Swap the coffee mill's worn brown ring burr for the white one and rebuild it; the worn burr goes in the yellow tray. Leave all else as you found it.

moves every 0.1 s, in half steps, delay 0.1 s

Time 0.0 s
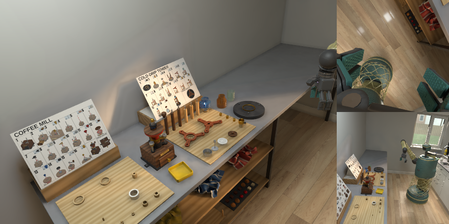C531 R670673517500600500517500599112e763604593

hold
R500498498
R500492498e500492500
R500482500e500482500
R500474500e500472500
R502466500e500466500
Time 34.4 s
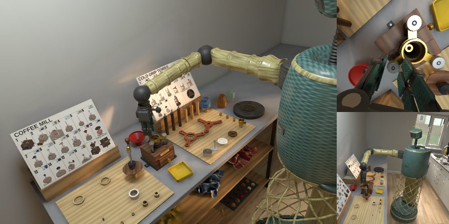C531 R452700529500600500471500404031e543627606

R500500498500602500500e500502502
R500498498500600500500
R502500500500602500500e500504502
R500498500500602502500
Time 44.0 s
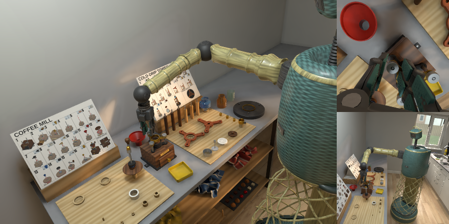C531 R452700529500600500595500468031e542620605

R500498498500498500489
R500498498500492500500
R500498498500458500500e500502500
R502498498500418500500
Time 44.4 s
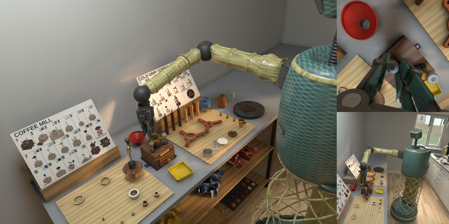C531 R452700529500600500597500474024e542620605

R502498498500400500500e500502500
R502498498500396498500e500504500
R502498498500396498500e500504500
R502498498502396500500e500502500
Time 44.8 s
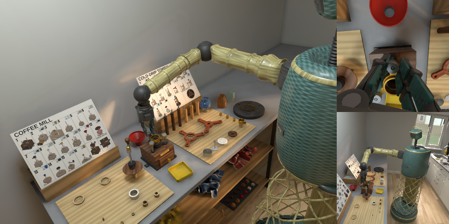C531 R451700529500600500589500546023e543621605

R502498498502396500500
R502498498500398498500e500502500
R502498498500398498500e500506500
R502498498502396500500
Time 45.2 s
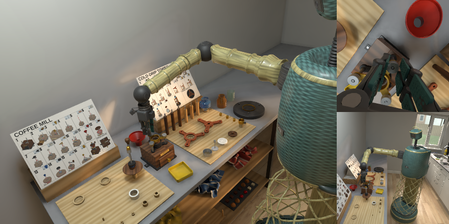C531 R451700529500600500532500595023e543621605

R502498498502396500500e498504500
R502498498502396498500
R502498500500396498500e500500500
R502498500500396500500e502506502
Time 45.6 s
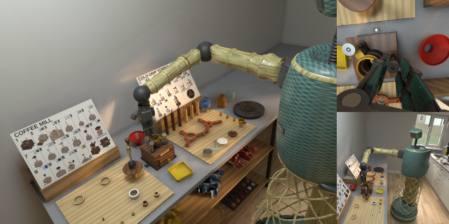C531 R451700529500600500456500590023e542621605

R502498500500396500500
R502498500502396498500e500500500
R502498500502398498500
R502498500500396500500e500504500
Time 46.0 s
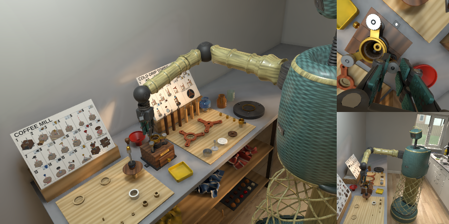C531 R451700529500600500406500534023e542622605

R502498500500396500500e502504502
R502498500500398500500e500504500
R502498500502398500500e500502500
R502498500502396500500
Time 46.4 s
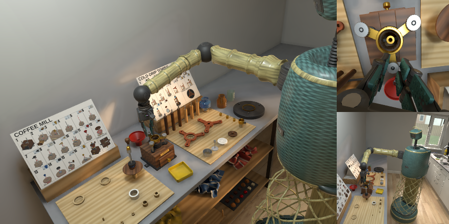C531 R451700529500600500409500459023e543622606

R502498500502396498500e500500500
R502498500500396498500e498506500
R500498500500396498500
R500498500500396500500e500502500
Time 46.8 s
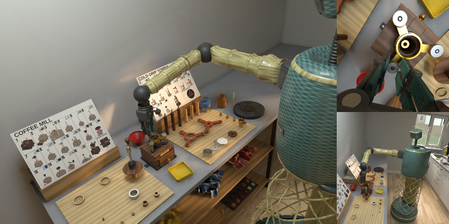C531 R452700529500600500464500407023e543623606

R500498500502398500500
R500498500502416500500e500504500
R500498500500456500500
hold
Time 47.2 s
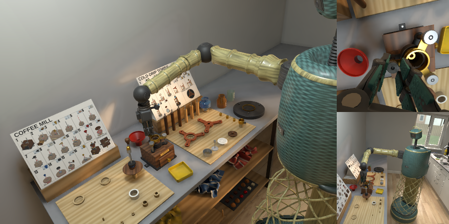C531 R452700529500600500529500404023e543623606

hold
R500498498500512500510
R500498498500530500508
R500498498500560500500e500500500
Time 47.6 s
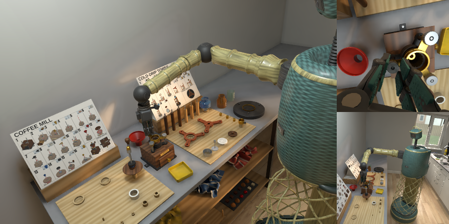C531 R452700529500600500525500403027e543623606

R502498498500586502500
R502500500500598502500e500500500
R500498500500602500500
R500500500500602500500e500502500
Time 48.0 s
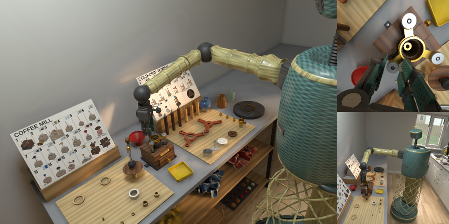C531 R452700529500600500463500407031e543623606

R500498498500602500500
R502502498500602500500e500500500
R500498498500600502500
R502500498500600500500e500502500
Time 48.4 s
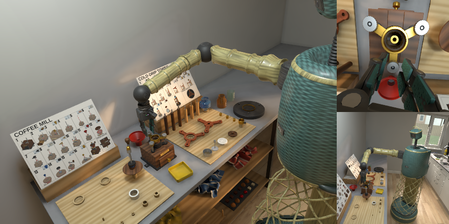C531 R452700529500600500409500459031e543622605

R502498498500602500500
R502500500500602500500e500500500
R500500500500600502500
R500500500500600502500e500500500
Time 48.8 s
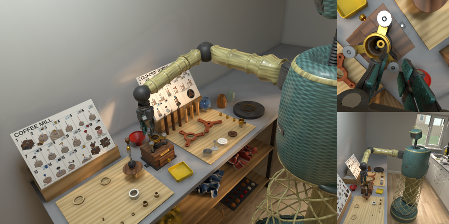C531 R452700529500600500406500533031e543622605

R500498498500602500500
R502500498500602500500e500500500
R500500498500602500500
R500500500500600500500e500500500
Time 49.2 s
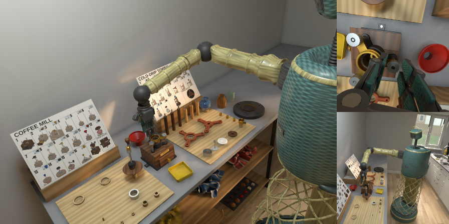C531 R452700529500600500454500589031e542621605

R500498498500600502500e502502502
R502500500500602502500
R500498500500602500500e500498500
R500498498500602500500
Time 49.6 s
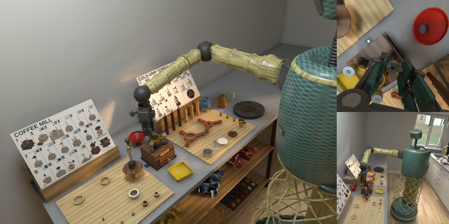C531 R452700529500600500528500596031e542621605

R500500498500600502500e498502498
R500500498500600502500
R502498500498602500500e500502500
R502498500498602500500
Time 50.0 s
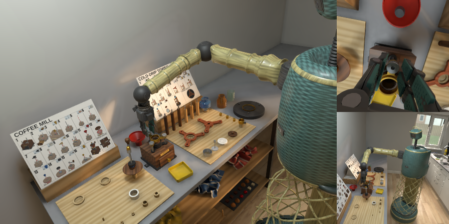C531 R452700529500600500586500551031e542621605

R500500500500602502500e500498500
R500498498500602502500e500500500
R502500498500582500500
R500500498500542500500
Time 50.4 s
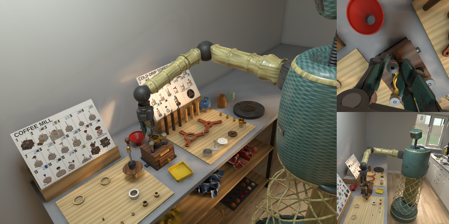C531 R452700529500600500598500479031e542620605

R500498498500512500500
hold
hold
R500500500500500500489
hold
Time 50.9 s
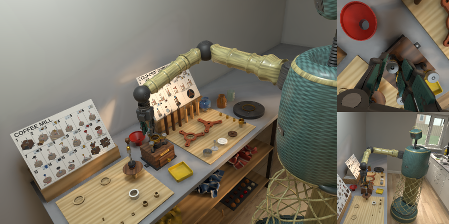C531 R452700529500600500595500468031e542620605

hold
hold
R502498498500480500500e502508504
R502498498500440500497
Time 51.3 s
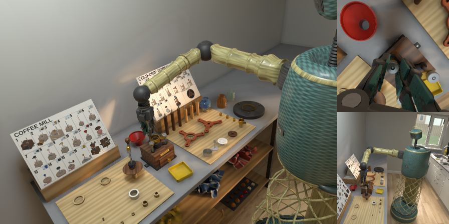C531 R452700529500600500595500468023e542620605

R502498498500408500497e500502500
R502498498500396500500
R502498498500396500500e500504500
R502498498502396500500
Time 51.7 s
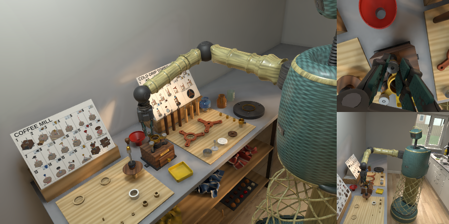C531 R451700529500600500597500526023e543621605

R502498498502396500500e500502500
R502498498500396498500
R502498500500396498500e500504500
R502498498502396500500
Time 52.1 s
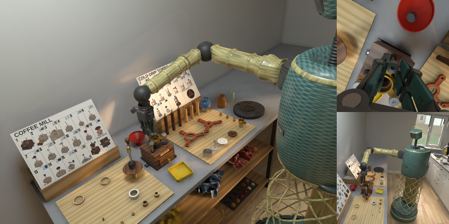C531 R451700529500600500551500586023e543621605

R502498498502396500500e500504500
R502498498502396498500
R502498500500396498500e500502500
R502498500500396500500e500508502
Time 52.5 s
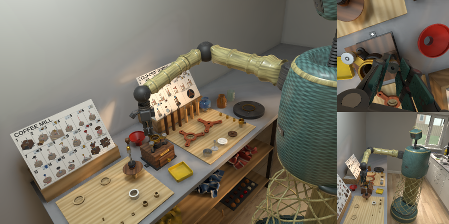C531 R451700529500600500476500597023e543621605

R502498500502398500500
R502498498502398500500e498502498
R502498498502396498500
R502498500500396498500e500504500
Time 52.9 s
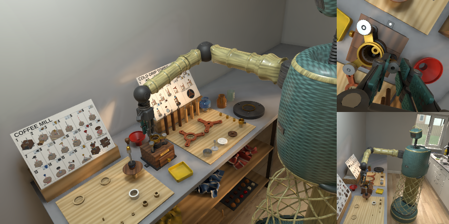C531 R451700529500600500415500553023e543622605

R502498500500396500500
R502498500500396500500e500500500
R502498500502396500500e500502500
R502498498502398498500
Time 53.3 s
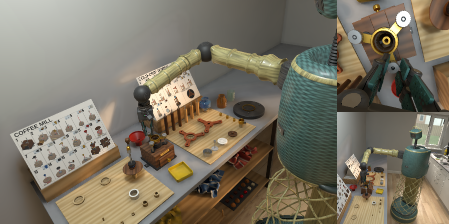C531 R451700529500600500402500478023e543622606

R502498498500398498500e500502500
R502498498500396500500
R502498500500396500500e500504500
R502498500502396500500e500504500
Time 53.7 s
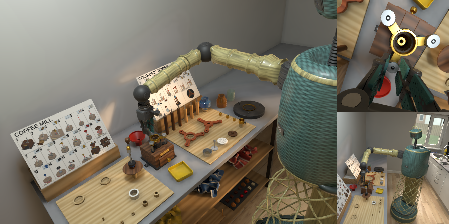C531 R451700529500600500445500417023e543622606

R502498500502396498500
R502498500500400498500e498500498
R502498498500430500500
R502498498500472500500
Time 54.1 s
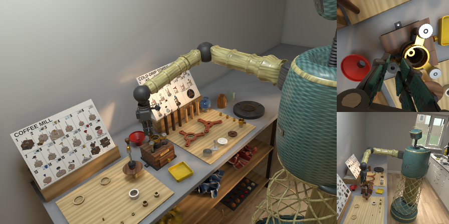C531 R451700529500600500518500402023e543622606

hold
hold
R502498500500512500508
R502498500500528500500e500502500
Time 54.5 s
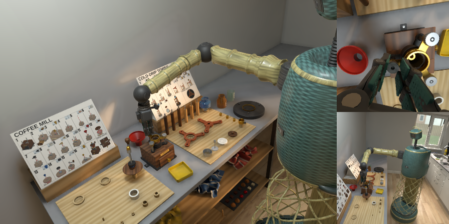C531 R451700529500600500530500405023e543622606

R502498498500558500500
R500500498500586500500e498502498
R500500498500600500500
R500500500500602500500e500500500
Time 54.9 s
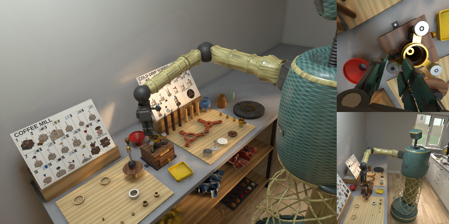C531 R452700529500600500490500400031e543622606

R500498500500600502500e500502500
R500498498500602502500
R500500498500602500500e500498500
R500498498500600500500e500502500
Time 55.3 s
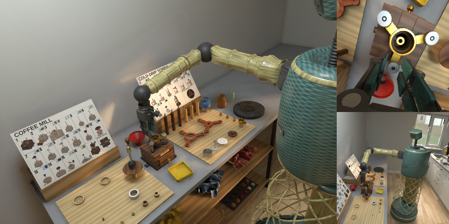C531 R452700529500600500424500435031e543622606

R502500500500602500500
R502500500500602500500e500498500
R500498498500602502500e500500500
R500500498500600502500e498502498
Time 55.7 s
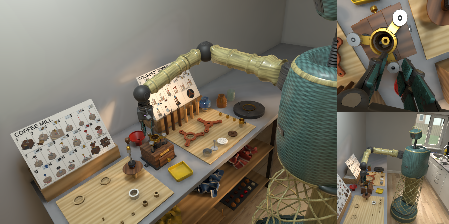C531 R452700529500600500400500505031e543622605

R500500498500600500500
R500498500498602500500e500498500
R502498500500602500500e500502500
R502500500500600500500
